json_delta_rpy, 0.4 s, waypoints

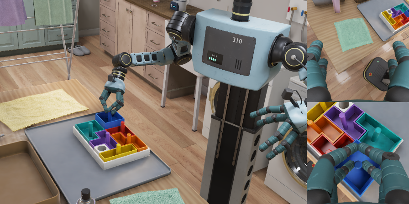R 314 -389 972, 63 25 -74, 37 -93 -1, 0, tips 19 -6 131, 19 7 131, -19 14 131, -19 -13 131. L 452 290 1207, 34 -66 -67, -80 -58 16, 112, tips 19 66 131, 19 -66 131, -19 -66 131, -19 66 131. Base. Camera 1326 548 1719, -73 -52 -45, -60 79 6

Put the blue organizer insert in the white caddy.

{"right": {"position": {"x": -0.2, "y": 0.4, "z": -24.9}, "thumb": {"thumb_x": 0.0, "thumb_y": 1.6, "thumb_z": -1.0}, "index": {"index_x": 0.0, "index_y": -3.7, "index_z": -1.4}, "middle": {"middle_x": 0.0, "middle_y": -6.5, "middle_z": -2.1}, "ring": {"ring_x": 0.0, "ring_y": 6.5, "ring_z": -2.4}}, "left": {"position": {"x": 0.1, "y": 0.1, "z": -0.1}}, "base": {"forward": 0.0, "left": -0.1, "turn_left": 0.0}}
